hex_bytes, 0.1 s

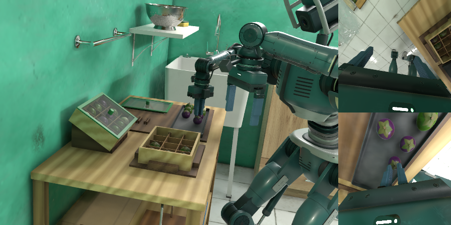R 176 490 1612, 1 100 0, 83 -1 55, 14. L 220 288 970, 0 100 0, -39 0 92, 110. Base. Camera 1318, 3 30 95, 100 -9 0

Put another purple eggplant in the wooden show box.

8037FD8197F37FD801DF3800800800800800800000800800800
